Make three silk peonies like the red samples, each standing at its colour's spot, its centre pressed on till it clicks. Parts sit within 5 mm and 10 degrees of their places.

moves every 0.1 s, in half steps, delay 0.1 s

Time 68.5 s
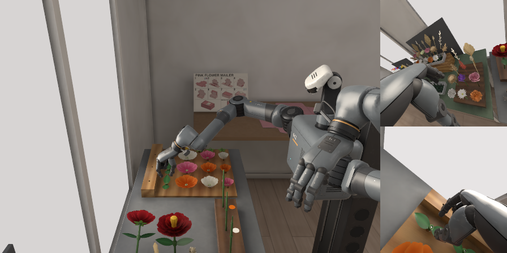C525 R470708563501600501400501500015t517524624i525568625m506544575r487540567e561648625 L568612399500600500580500560096t517513622i529394623m506393625r482393621e649626403

hold
hold
R500510500
R500520500
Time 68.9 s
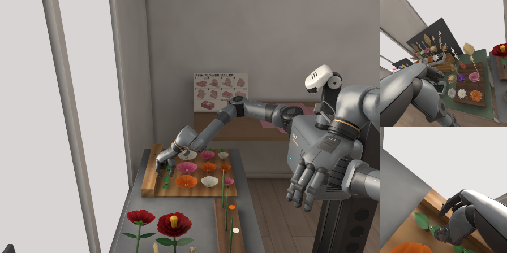C525 R470708563500600501400500500015t517524624i525568625m506544575r487540567e561648625 L568612399500600500580500560096t517513622i529394623m506393625r482393621e649626403

R502532501
R502536501
R500538500
R500534500t500504500i500498500
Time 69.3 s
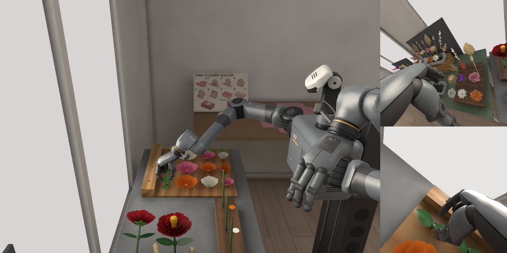C525 R470714563501600501400501500015t517524624i525568625m506544575r487540567e561651624 L568612399500600500580500560096t517513622i529394623m506393625r482393621e649626403

R500528500t500506500i500495500
R500518500
Rt500505500i500495500
Rt500504500i500495500
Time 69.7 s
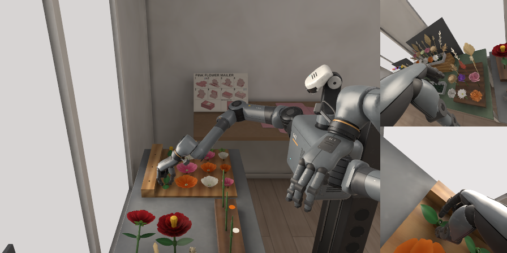C525 R470720563500600501400500500009t517529624i525564625m506544575r487540567e561654624 L568612399500600500580500560096t517513622i529394623m506393625r482393621e649626403

Rt500504500i500495500
Rt500504500i500495500
Rt500505500i500495500
Rt500502499i500497499r500500499
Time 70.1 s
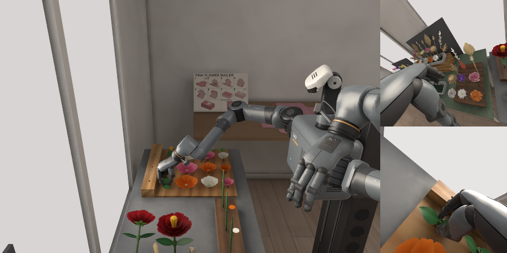C525 R470720563500600501400500500002t517533624i525559625m506544575r487540567e561654624 L568612399500600500580500560096t517513622i529394623m506393625r482393621e649626403

Rt501506498i500494498m500500498r500500498
Rt501509497i499491496m500500497r500500497
Rt501510497i499490496r500500497
Rt502511497i499489496m500500497r500500497
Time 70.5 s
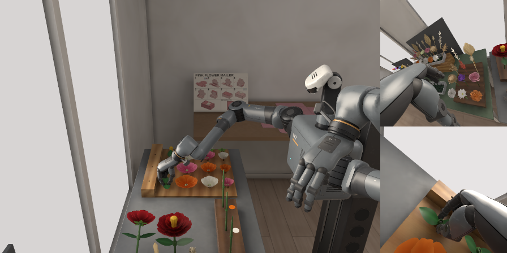C525 R470720563500600501400500500001t516534623i524558625m506544573r487540565e561654624 L568612399500600500580500560096t517513622i529394623m506393625r482393621e649626403

R500498500i499490497m500500497r500500497
R500488500m500500497r500500497
R500474500m500500497r500500497
R500462500
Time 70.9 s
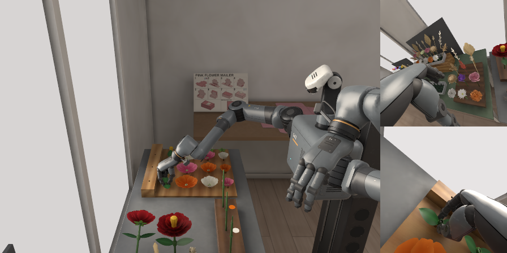C525 R470719563500600501400500500000t516535623i524558625m506544569r487540561e561653624 L568612399500600500580500560096t517513622i529394623m506393625r482393621e649626403

R502456496i499490496m500500497r500501497e499476502
R511458481e496478498
R521462461t503510497m500500497r500501498e495484496
R533460440e486488487
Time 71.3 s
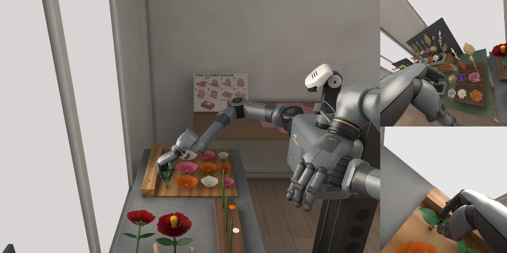C525 R471711561500600501400500500000t516534623i524558625m506544566r487541558e561650624 L568612399500600500580500560096t517513622i529394623m506393625r482393621e649626403

R539452423500502500500m500501498r500501499e481482480
R544448417
R547446416
R547446416
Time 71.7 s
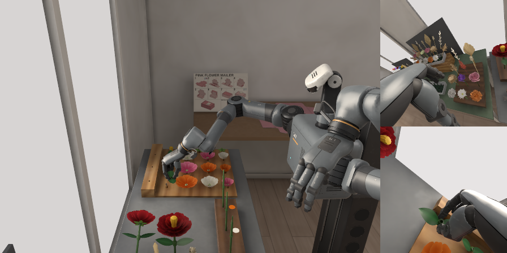C525 R481700544500600501400500501000t516534623i524558625m506545564r487542557e556646619 L568612399500600500580500560096t517513622i529394623m506393625r482393621e649626403

R544448417
R544448417500502500500
R545448415e470480448
R544448417e471474444
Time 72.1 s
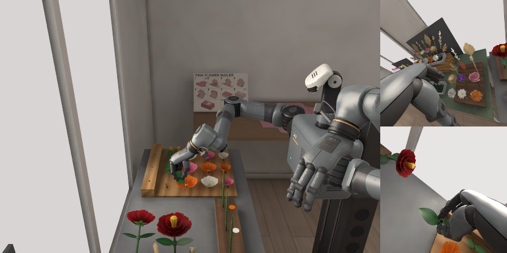C525 R489690529500600501400500502000t516534623i524558625m506545564r487542557e552644612 L568612399500600500580500560096t517513622i529394623m506393625r482393621e649626403

R546448418e473476440
R546448418e475476432
R544448417498502499500e477474427
R545446415e481472424
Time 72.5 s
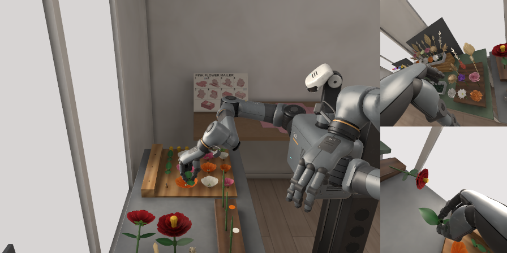C525 R499679511499600501400499502000t516535623i524558625m506545564r487542557e546639599 L568612399500600500580500560096t517513622i529394623m506393625r482393621e649626403

R545448415e486468422
R547452416t504510497m500500499r500501499e491470418
R548454414500500500500
R549460412500502500500
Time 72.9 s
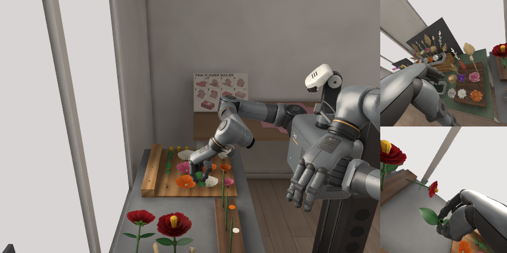C525 R509668493500600501400500503000t516534623i524558625m506545564r486542557e543632583 L568612399500600500580500560096t517513622i529394623m506393625r482393621e649626403

R550468411e508470409
R549474408e519452409
R551478407e525454410
R548482414e529464416
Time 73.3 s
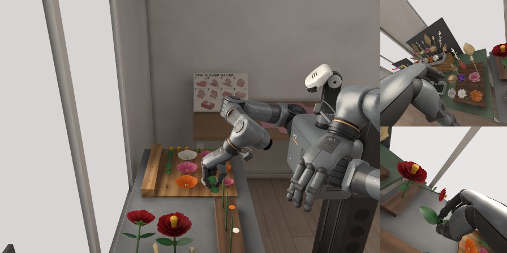C525 R521660471500600502400499504000t517534623i524558625m506545563r486543556e546622558 L568612399500600500580500560096t517513622i529394623m506393625r482393621e649626403

R544486423e535462428
R534490439e537458442
R526492455e532464456
R517494470e523476471
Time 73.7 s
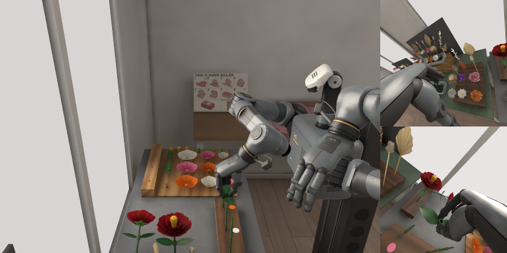C525 R529657457499600502400499504000t517534623i524558625m506545563r486543556e552616547 L568612399500600500580500560096t517513622i529394623m506393625r482393621e649626403

R509496482e511492481
R503498493
hold
R500500500
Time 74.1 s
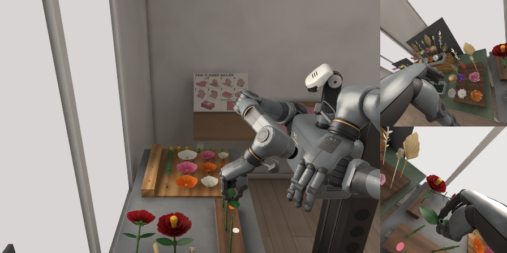C525 R532657452499600501400499504000t517534623i524558625m506545563r486543556e555613543 L568612399500600500580500560096t517513622i529394623m506393625r482393621e649626403

R500498500500502500500
hold
hold
R503510495
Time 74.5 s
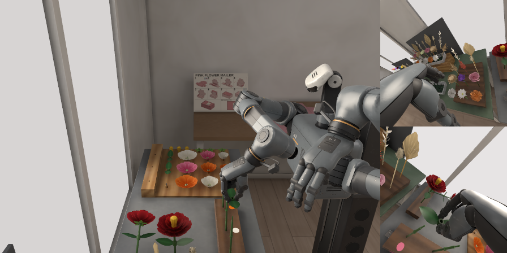C525 R532656452499600501400499505000t517534623i524558625m506545563r486543556e556613542 L568612399500600500580500560096t517513622i529394623m506393625r482393621e649626403

R505520489
R509530482500502500500
R509534478500504500500
R507530481
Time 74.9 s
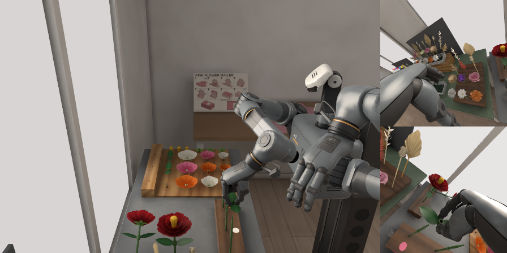C525 R533661449499600501400499506000t517534623i524558625m506545563r486543556e557616538 L568612399500600500580500560096t517513622i529394623m506393625r482393621e649626403

R503522490500502500500e499522488
R498514499
R496510505
R496508505
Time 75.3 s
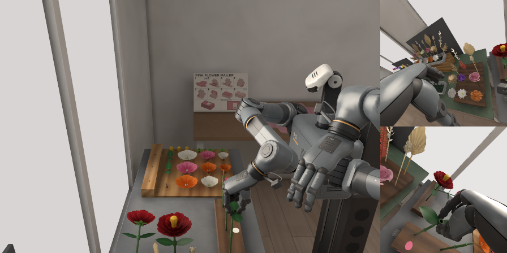C525 R533666447500600501400499507000t517534623i524558625m506545563r486543556e556619537 L568612399500600500580500560096t517513622i529394623m506393625r482393621e649626403

R496508505
R496508505
R496508505
R496508503
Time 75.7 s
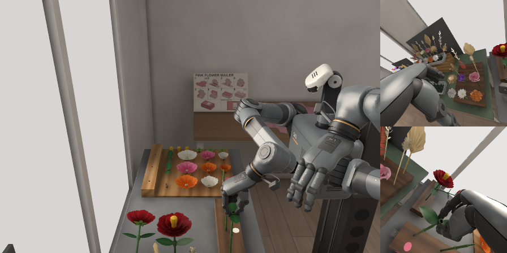C525 R532667448499600501400499507000t517534623i524558625m506545563r486543556e555620538 L568612399500600500580500560096t517513622i529394623m506393625r482393621e649626403

R497508501
R498508499
R498508499
R500508500
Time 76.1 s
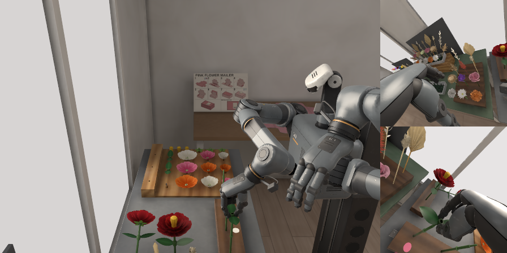C525 R532669448499600501400499507000t517534623i524558625m506545563r486543556e555621538 L568612399500600500580500560096t517513622i529394623m506393625r482393621e649626403

R500508500
hold
hold
hold
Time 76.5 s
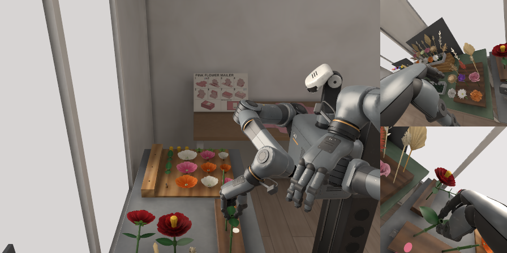C525 R532671448499600501400499507000t517534623i524558625m506545563r486543556e555622538 L568612399500600500580500560096t517513622i529394623m506393625r482393621e649626403

R501506498
R500514496
R500518496
R499516497
R500514500
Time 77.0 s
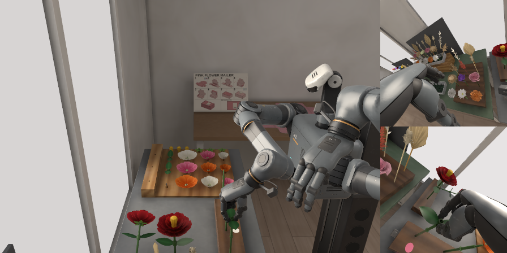C525 R531673447500600501400499507000t517534623i524558625m506545563r486543556e555623537 L568612399500600500580500560096t517513622i529394623m506393625r482393621e649626403

R500510500
R502506501
hold
hold
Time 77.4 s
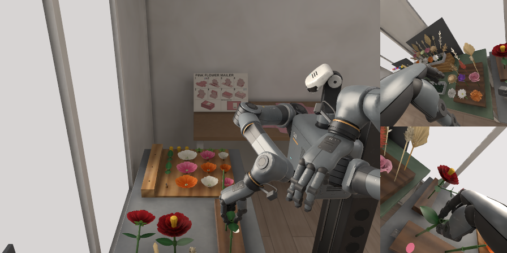C525 R532675447499600501400499507000t517535623i524558625m506545563r486543556e555624537 L568612399500600500580500560096t517513622i529394623m506393625r482393621e649626403

hold
R500496500
R502488501
R510490503
R517496506
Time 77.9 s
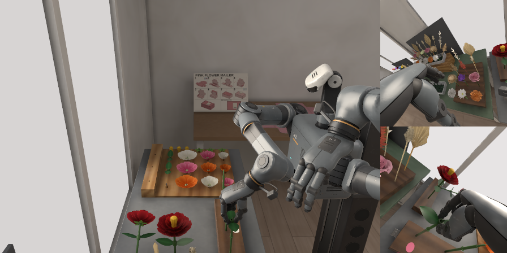C525 R532673447499600501400499507000t517535623i524558625m506545563r486543556e555623537 L568612399500600500580500560096t517513622i529394623m506393625r482393621e649626403

R515502505
R506508501
R498508499t501509498i499489496
R492506498
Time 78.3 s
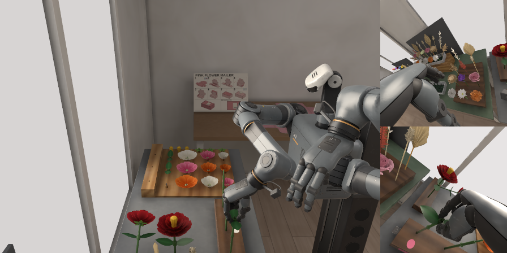C525 R534674448499600501400499507000t517535623i525558625m506545563r486543556e555623537 L568612399500600500580500560096t517513622i529394623m506393625r482393621e649626403

R487502496t501508498i499490496
R484502497t502505499i499494498m500500501r500500501e504494495
R482502496t503504499i500496499m500500502r500499502e504496497
R484500497m500499503r500499503
